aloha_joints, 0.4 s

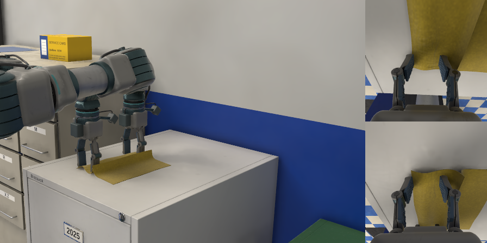R joints 111 0 -114 55 110 -74 50, 637 19 15, 0 2 -100, 0 -100 -2, 50. L joints 99 21 -91 106 84 -90 84, 467 23 15, 0 2 -100, 0 -100 -2, 50. Torso joints 169. Base. Camera -285 -963 443, 74 63 -24, 65 -76 3
[1.721, 0.374, -1.593, 1.843, 1.459, -1.562, 1.469, 0.52, 1.936, 0.000, -1.989, 0.952, 1.922, -1.289, 0.879, 0.52, 0.169, 0.000, 0.000, 0.000]

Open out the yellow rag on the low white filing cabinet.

[1.715, 0.417, -1.592, 1.869, 1.453, -1.559, 1.452, 0.58, 1.918, -0.047, -1.977, 0.892, 1.919, -1.305, 0.873, 0.59, 0.168, 0.000, 0.000, 0.000]
